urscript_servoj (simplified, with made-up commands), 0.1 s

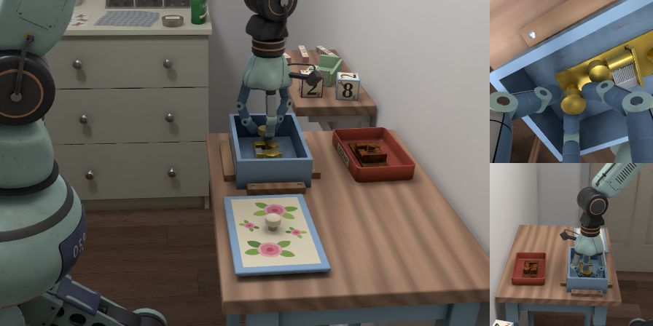R joints -24 12 116 -7 42 169, 366 168 46, 0 0 -100, -76 -65 0, 27, tips 0 -20 146, 20 10 146, -19 11 146. Torso joints 149. Base. Camera 346 -911 541, -1 88 -47, 100 3 2
servoj([-0.4236, 0.2044, 2.0186, -0.1276, 0.7390, 2.9452])
rq_move(207)
set_thumb([0.000, -0.020, 0.146])
set_index([0.020, 0.010, 0.146])
set_middle([-0.019, 0.011, 0.146])
set_torso([0.149])
set_base([0.000, 0.000, 0.0000])

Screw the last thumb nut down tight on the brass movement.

servoj([-0.4226, 0.2016, 2.0231, -0.1266, 0.7357, 2.5332])
rq_move(204)
set_thumb([0.000, -0.021, 0.145])
set_index([0.019, 0.010, 0.146])
set_middle([-0.020, 0.011, 0.146])
set_base([0.000, 0.000, -0.0001])
